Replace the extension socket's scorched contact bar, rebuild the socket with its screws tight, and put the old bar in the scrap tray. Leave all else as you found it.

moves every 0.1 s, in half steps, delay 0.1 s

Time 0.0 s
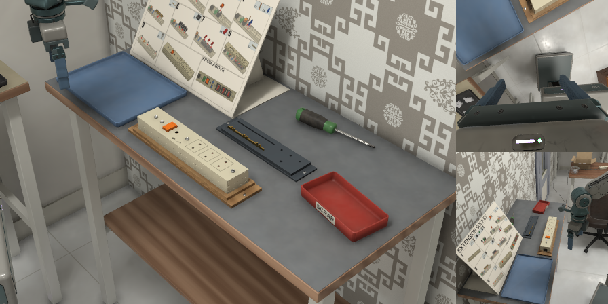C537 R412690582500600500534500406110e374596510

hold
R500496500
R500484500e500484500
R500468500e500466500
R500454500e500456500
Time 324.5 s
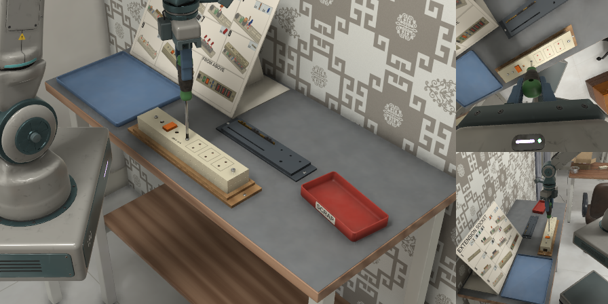C537 R479682566499600499529499404030e428571517

R500498500500512500500
R500492500500512500500
R500482500
R504474495500492500500
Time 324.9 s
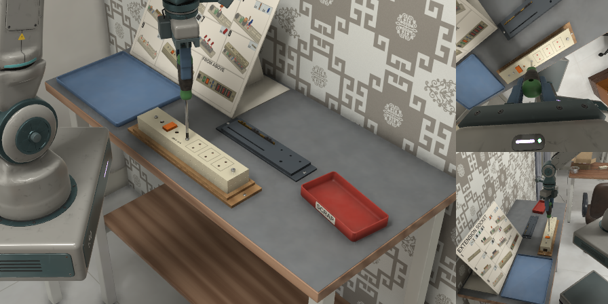C537 R479680567499600499523500403030e427571516

R507470490500476500500
R519476482500448500500
R528488470502420499500
R535498463502404499500
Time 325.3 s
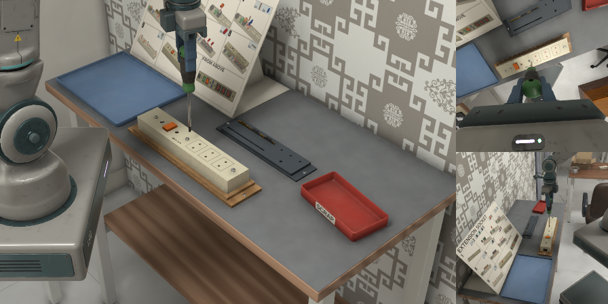C537 R483676563500600500555500417030e426570513

R537500462500398500500
R535500463500394500500
R535500463500394500500
R535500460500394500500
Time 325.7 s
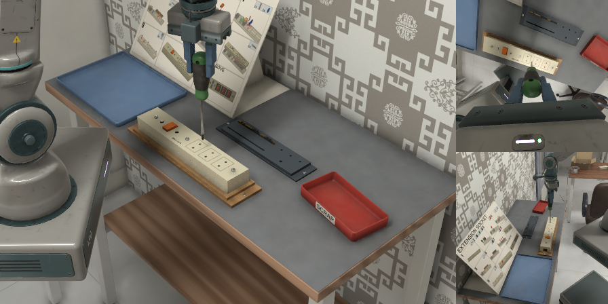C537 R490676555500600500597500476030e428570512

R535500460500394500500
R535500463502394499500
R535498463502394499500
R535498463500396500500
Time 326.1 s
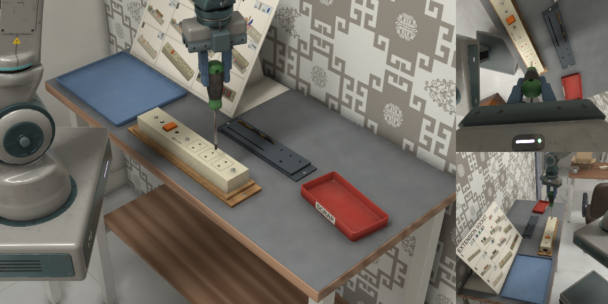C537 R497676546500600500587500550030e431571510

R535500463500398500500
R530500469500412500500
R521500475500432500500
R512500486500460500500
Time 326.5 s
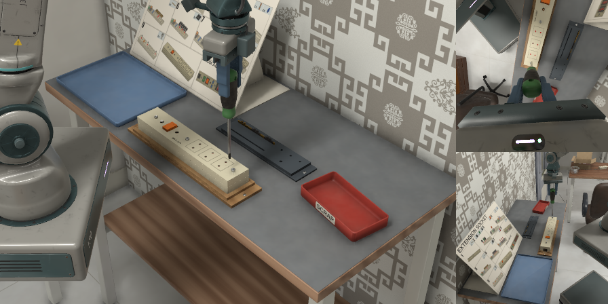C537 R503676540499600500541500591030e434571509

R504504495500484500500
R500504500
hold
hold
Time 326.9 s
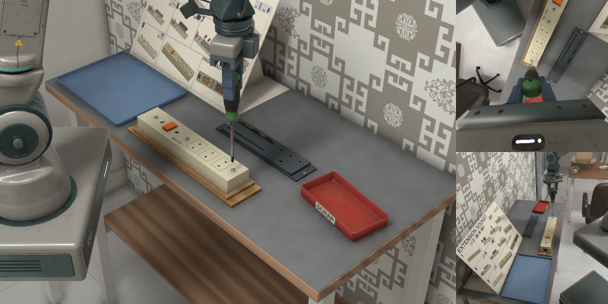C537 R504676539499600500534500594030e435571509

R502508499502498499500
R502516496
R500518497
R500518500
R500518500
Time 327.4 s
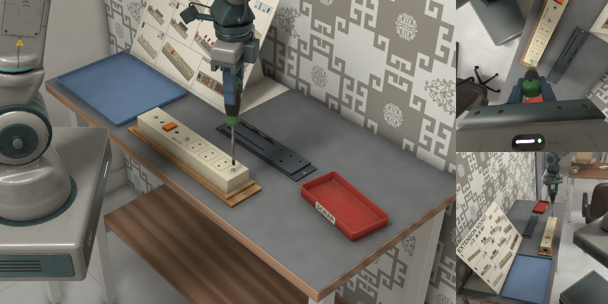C537 R504679539500600500533500594030e436572510

R500516500
R500510500
hold
hold
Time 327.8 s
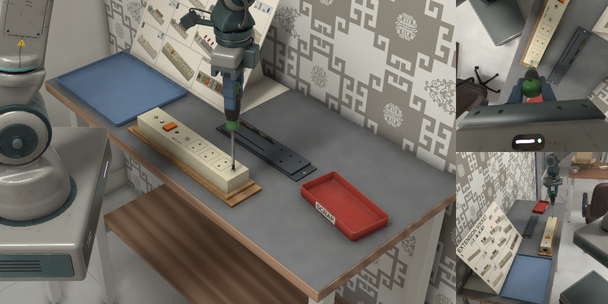C537 R504681539500600500533500594030e437572510

R501508502500550500500
R503508500500598500500
R503508500500620500500
R503508500502620499500
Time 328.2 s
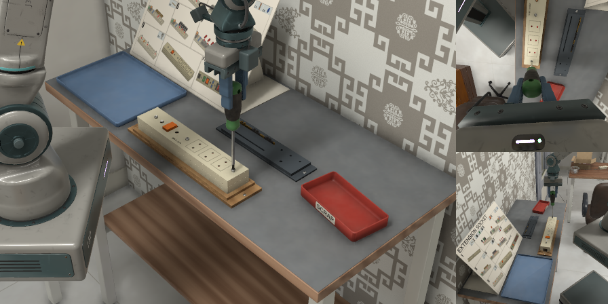C537 R504681539500600500570501571030e437572511

R500508500500622497500e496500515
R503508500500622497500e496500515
R503508500500622500500e496502512
R504508499502622499500
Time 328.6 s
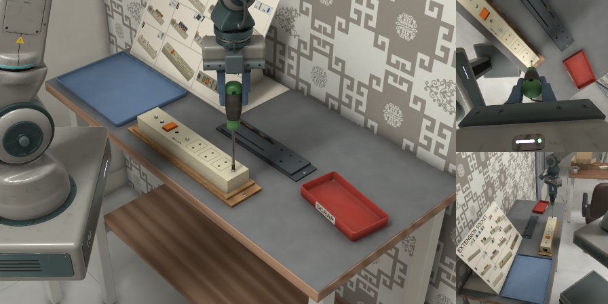C537 R504681538500600499600500493030e436572513

R502508499500622497500
R502508499500622497500
R503508500500624497500
R503508500500624497500
